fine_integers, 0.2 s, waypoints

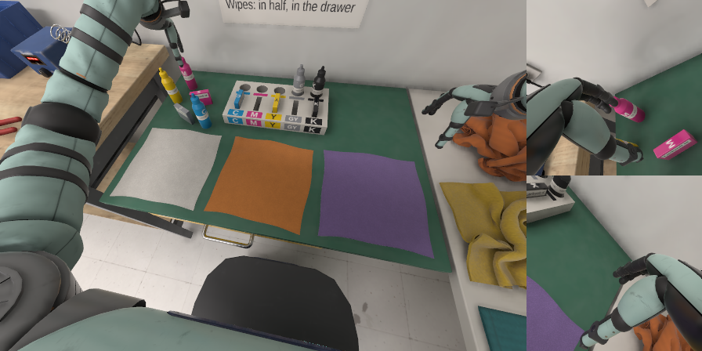R 520 -291 942, 0 0 -100, 100 0 0, 81, tips 13 -8 104, 18 86 105, 3 86 105. L 690 355 962, 0 -1 -100, -91 -42 1, 61, tips 13 -2 105, 18 -76 105, 3 -76 105. Base. Head 10 48. Camera 197 13 1241, 45 12 -89, 17 -98 -4
51960,-29089,94167,22187,22212,-41,8060,1316,-765,10415,1781,8633,10517,320,8615,10550,69017,35525,96193,26434,-16838,18,6120,1263,-228,10474,1789,-7625,10548,318,-7593,10513,0,0,0,1740,8394

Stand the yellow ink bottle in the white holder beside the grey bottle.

51954,-29106,94164,22183,22204,-58,8044,1322,-773,10449,1773,8639,10552,326,8635,10548,68660,39730,95663,27027,-15926,-49,6125,1278,-157,10463,1782,-7556,10530,324,-7552,10506,0,0,0,1742,8396
